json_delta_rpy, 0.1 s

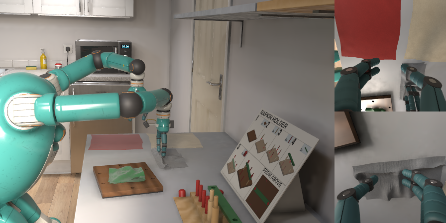R 581 -3 43, 0 0 -100, 4 100 0, 52, tips 0 -35 145, 12 34 146, -12 34 147. L 491 196 144, 0 1 -100, 100 -3 0, 46, tips 0 32 145, 12 -31 147, -12 -31 147. Base. Camera 310 -1509 559, 18 96 -22, 98 -18 3

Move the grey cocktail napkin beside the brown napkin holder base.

{"right": {"position": {"x": -2.7, "y": 3.3, "z": -1.6}, "rotation": {"roll": 0.0, "pitch": 0.0, "yaw": -0.7}, "grip": 0.49}}
